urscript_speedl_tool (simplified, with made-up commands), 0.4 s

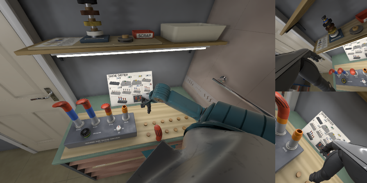R 54 457 394, -1 100 -1, -31 1 95, 75, tips 15 2 124, 21 91 125, 4 92 126. L -192 -53 247, 0 100 0, 67 0 -74, 96, tips 15 12 123, 21 -106 124, 4 -106 125. Base. Camera 678, 0 64 77, 100 0 0

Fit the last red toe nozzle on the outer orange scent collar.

right: speedl(in_tool([-0.066, -0.097, 0.086, -0.01, 0.00, 1.24]), a=5)
right: rq_move(56)
right: set_thumb([0.000, 0.000, 0.000])
right: set_index([0.000, 0.000, 0.000])
right: set_middle([0.000, 0.000, 0.000])
left: speedl(in_tool([0.000, 0.000, 0.000, 0.00, 0.00, 0.00]), a=5)
left: rq_move(0)
left: set_thumb([0.000, 0.000, 0.000])
left: set_index([0.000, 0.000, 0.000])
left: set_middle([0.000, 0.000, 0.000])
set_base([0.000, 0.000, 0.000])
